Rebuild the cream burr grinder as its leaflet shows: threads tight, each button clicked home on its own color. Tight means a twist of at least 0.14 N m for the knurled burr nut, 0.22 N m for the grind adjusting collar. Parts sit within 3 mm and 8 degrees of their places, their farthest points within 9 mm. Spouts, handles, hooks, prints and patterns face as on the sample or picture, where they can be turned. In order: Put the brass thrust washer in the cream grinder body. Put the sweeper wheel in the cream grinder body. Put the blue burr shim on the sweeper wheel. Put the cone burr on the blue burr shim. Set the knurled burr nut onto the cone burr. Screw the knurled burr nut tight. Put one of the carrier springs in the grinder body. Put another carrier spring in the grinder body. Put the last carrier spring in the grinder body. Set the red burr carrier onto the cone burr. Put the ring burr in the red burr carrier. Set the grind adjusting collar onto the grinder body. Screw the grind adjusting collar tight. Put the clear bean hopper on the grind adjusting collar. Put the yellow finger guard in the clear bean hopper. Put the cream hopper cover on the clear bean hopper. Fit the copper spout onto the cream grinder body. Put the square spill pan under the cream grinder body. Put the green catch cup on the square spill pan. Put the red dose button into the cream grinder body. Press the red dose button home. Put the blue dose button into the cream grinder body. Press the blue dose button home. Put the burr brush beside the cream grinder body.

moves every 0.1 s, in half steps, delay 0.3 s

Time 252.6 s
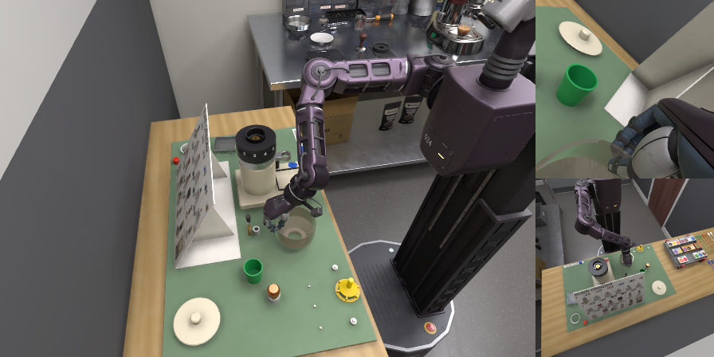C547 R503693382500600500402500482000t513532605i520546605m506544606r492534555l482532549e531613444

Rt506538474i495482489m497480486l501500498
Rt507540470i495480488m497478485r500500497
R501496498t507540471i495479488m497477485l501500498
R503486499i495480488r500500498l500500498
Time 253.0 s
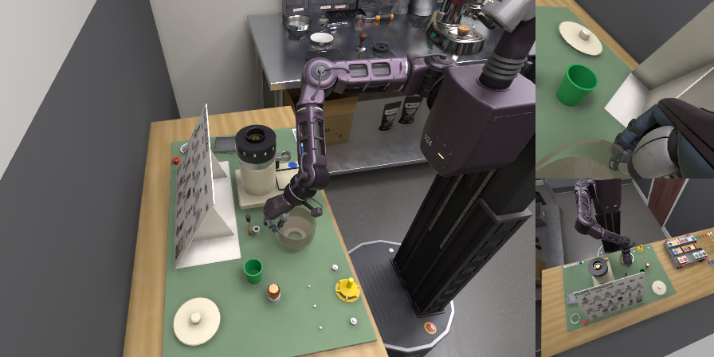C547 R503693382500600500402500482000t513535604i520544605m506544605r492534554l482533548e531613444

R503470499r500500498l500500498
R502448501r500500498l500500498
R497426503500498500500
R491408511500494500500r500500498l500501498e507434529
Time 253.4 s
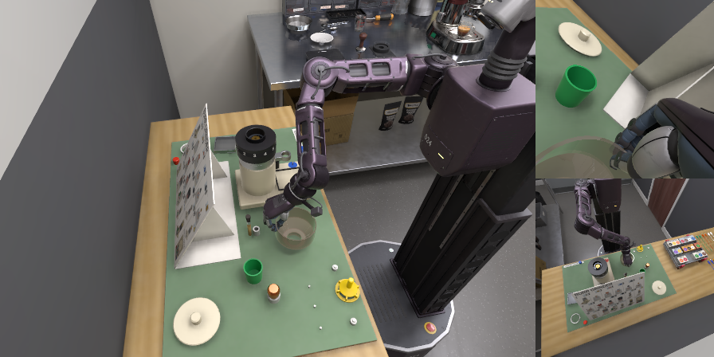C547 R503691383500600500402500482000t513535604i519544605m505543605r492534551l482533546e531611445

R485396520500492500500e512424538
R479392530500492500500e516426548
R472390534500490500500m498480485r500501499l500501499e520434554
R468394540500490500500e523442553
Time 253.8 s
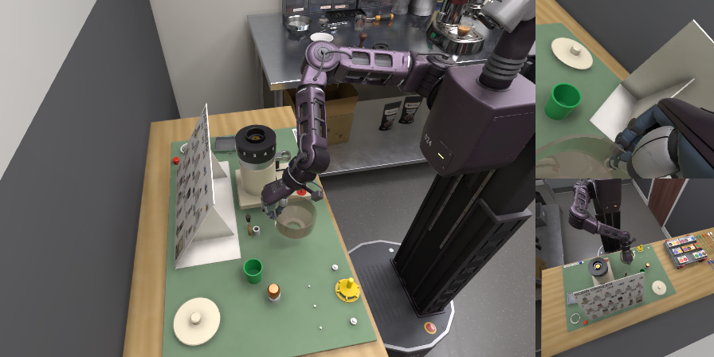C547 R501674385500600500402500479000t513535604i519544605m505542605r492533549l482533544e533600450

R464396543500490500500
R463400547501488498500
R462402549501488498500t506540470r500501499l500501500
R459404554500488500500
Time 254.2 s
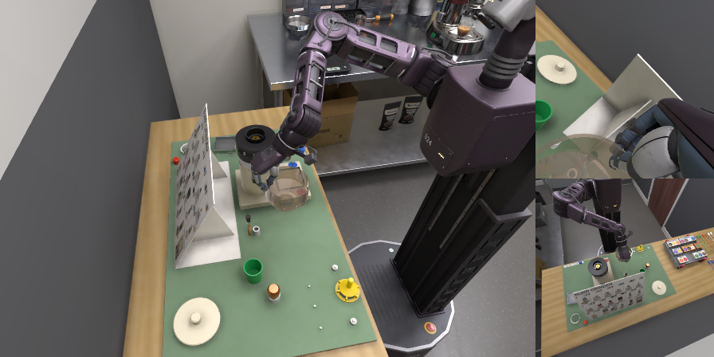C547 R494653393499600500404499472000t514535604i519544605m505542605r492534548l482534543e537588461

R459410561502490501500
R459420570502490501500e523484543
R460430579502490501500
R462448588500490500500
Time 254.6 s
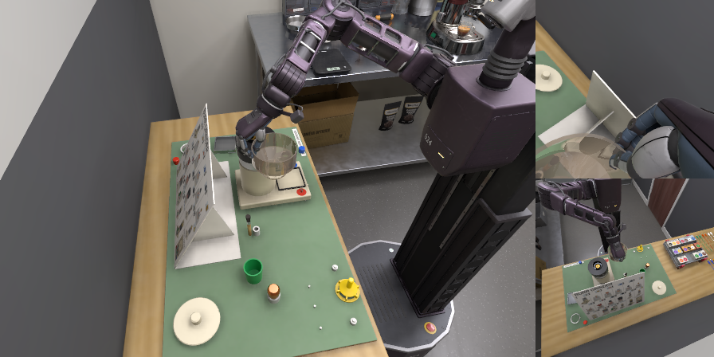C547 R486634404500600500406500465000t514535604i519544605m505542605r492535547l482535543e542583471

R468468591500492500500t505540471r499501499
R476490581502494501500
R484502563502496501500
R494516534
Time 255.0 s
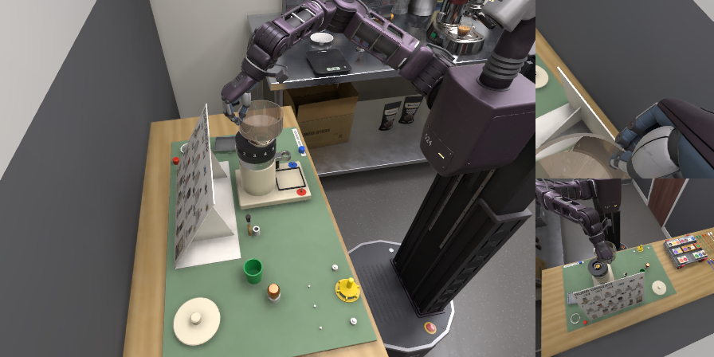C547 R478623421500600499409499459000t513535604i519544605m505542605r492535547l482535543e546584480

R500522515
R503520503e502502505
R503510499
hold
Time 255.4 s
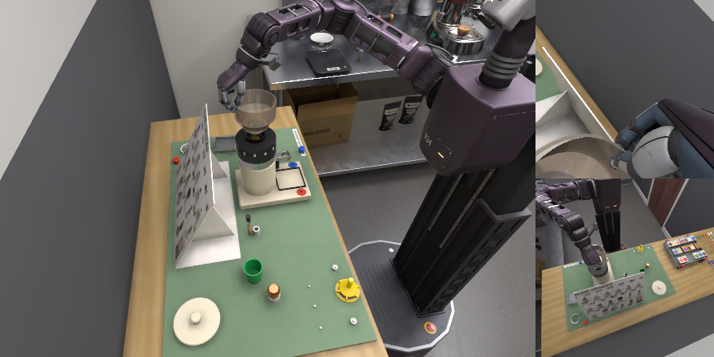C547 R476626431499600500410499457000t513535604i519544605m505542605r491536547l482535543e547587485

hold
R503498499
hold
hold
R503500499501500498500
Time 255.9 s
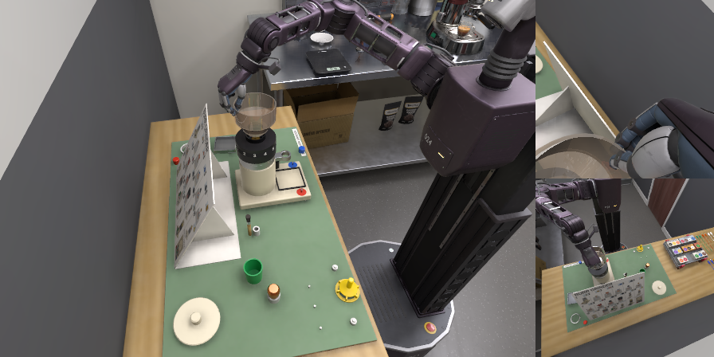C547 R475627431499600500410499457000t513535604i519544605m505542605r491536547l481535543e547587485

R501504503
R498506504502500496500
R498508506
R498508504502500496500
R501508503
R502508501t504540471i495480489
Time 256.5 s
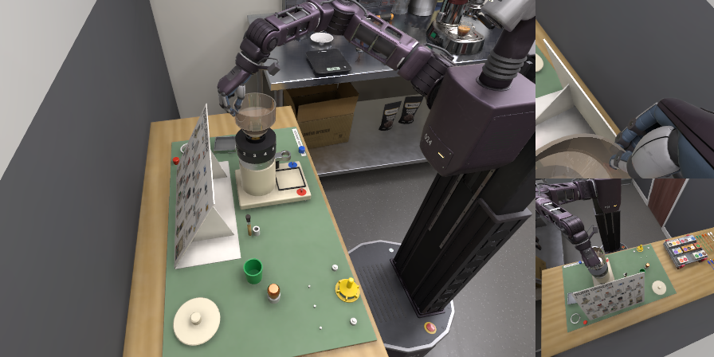C547 R475629432501600500410501457000t513535604i519544605m505542605r491536547l482535543e546588485

R503508499
R503510499
R503510499
R503512499
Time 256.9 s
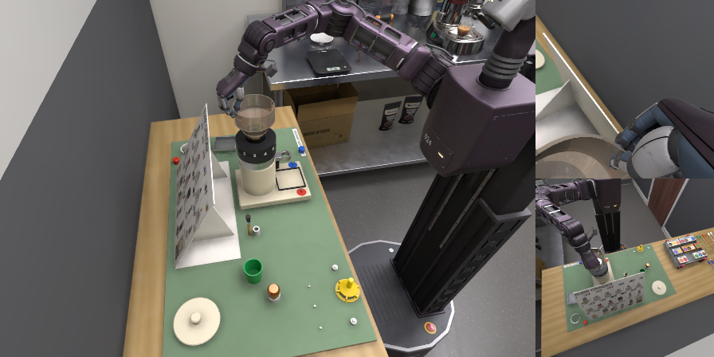C547 R474631433502600501410502457000t513535604i520544605m505542605r491536547l481535543e546589485

R503510497
R503510497
R503508497
R503504499
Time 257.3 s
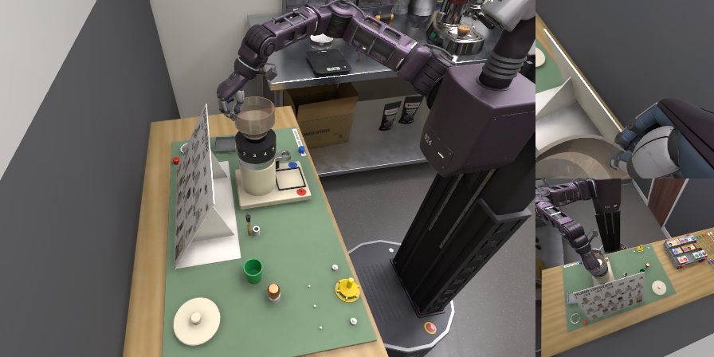C547 R474633433502600501410502457000t513535604i520544605m505542605r491536547l481535543e546590485

hold
hold
R503500499t503536476i495482490m498481487
Rt500519492i498492497m499491495
